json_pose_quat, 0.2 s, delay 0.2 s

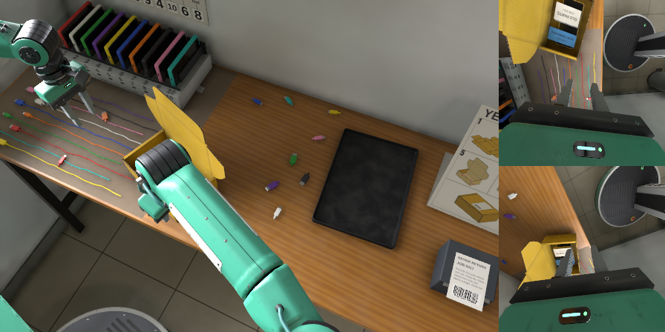R 474 -95 251, -1 17 -98, -100 1 1, 35. L 520 249 252, -2 -17 -99, -100 1 2, 35. Base. Camera 304 -480 1044, 38 35 -86, 63 -78 -4
{"right": {"position": [0.474, -0.095, 0.251], "rotation": [0.057, -0.700, 0.709, 0.066], "gripper": 0.035}, "left": {"position": [0.520, 0.249, 0.252], "rotation": [0.067, 0.703, -0.706, 0.052], "gripper": 0.035}, "base": [0.000, 0.000, 0.000]}

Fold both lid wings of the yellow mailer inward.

{"right": {"position": [0.474, -0.094, 0.251]}, "left": {"position": [0.521, 0.249, 0.252]}, "base": [-0.020, 0.077, -0.111]}
